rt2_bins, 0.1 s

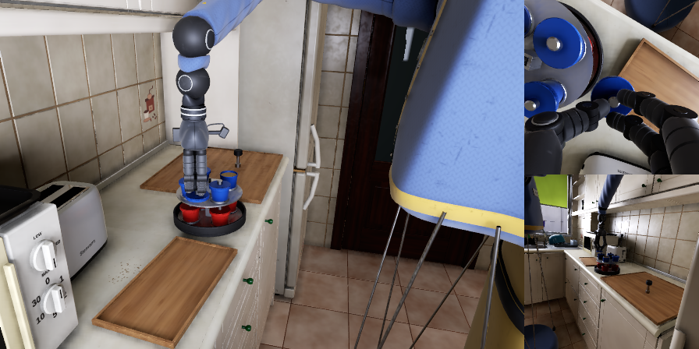R 639 24 1070, 1 1 -100, -58 82 0, 1, tips 0 -13 176, 15 16 178, -15 4 174. Base. Camera 156 759 1462, 35 -86 -38, -92 -39 4

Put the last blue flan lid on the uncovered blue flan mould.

0 129 111 137 128 127 131 255 128 128 128 128 128 128 128 128 128 128 128 128
